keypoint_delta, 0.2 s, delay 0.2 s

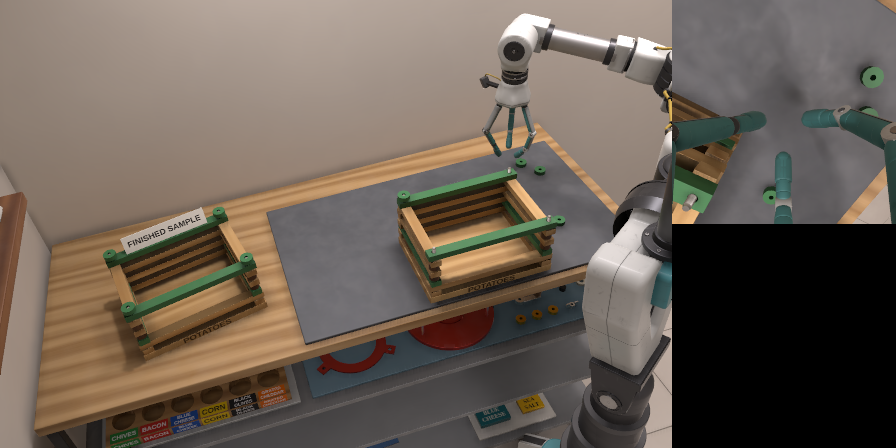R 335 994 1344, 0 100 -1, 97 0 25, 36, tips 0 -24 199, 22 12 200, -22 12 199. Base. Camera 1144, -7 66 74, 99 11 0

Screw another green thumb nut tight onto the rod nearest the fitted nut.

R582568550512500485487500517t500501500i500500500m500500500 B500500500
